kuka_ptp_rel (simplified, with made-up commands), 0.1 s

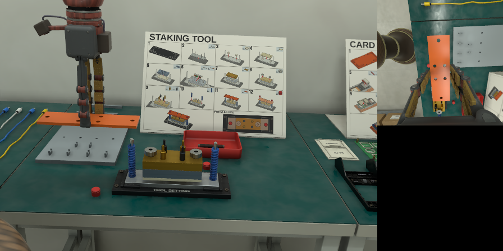R joints -3 10 36 95 1 39 79, 556 32 964, 1 2 -100, 97 23 1, 55. Torso joints 258. Camera -103 -321 1246, 90 20 -39, 23 -97 4

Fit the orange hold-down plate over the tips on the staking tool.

PTP_REL {A1 2.35, A2 0.14, A3 -0.45, A4 -0.50, A5 -0.01, A6 0.83, A7 -2.34}
GRIP(45.8)
